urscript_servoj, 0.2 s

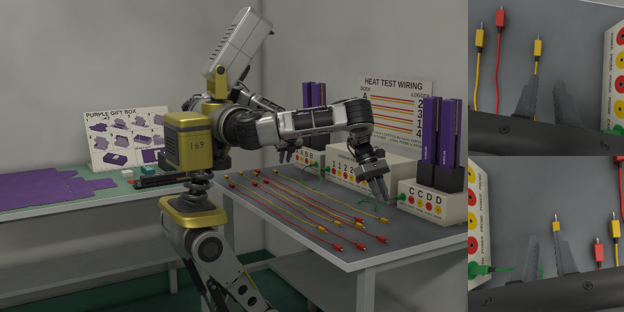R joints 102 36 -123 94 -103 86 -38, 490 -287 875, 10 -49 -86, -99 -13 -3, 21. L joints 104 42 -124 95 -104 84 -43, 490 328 875, 10 49 -87, 99 -14 4, 21. Torso joints 379. Base. Camera -602 -1491 1401, 41 88 -23, 90 -43 -3
servoj([1.7880, 0.6217, -2.1391, 1.6380, -1.7898, 1.5024, -0.6659]) # right
rq_move(207) # right
servoj([1.8110, 0.7248, -2.1711, 1.6525, -1.8235, 1.4620, -0.7440]) # left
rq_move(207) # left
set_torso([0.379])
set_base([0.000, 0.000, 0.0000])

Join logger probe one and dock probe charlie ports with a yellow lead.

servoj([1.7554, 0.6047, -2.1352, 1.5875, -1.7411, 1.5286, -0.6108]) # right
servoj([1.7747, 0.7831, -2.1644, 1.5998, -1.8265, 1.4800, -0.7577]) # left
set_base([0.000, 0.000, -0.0001])
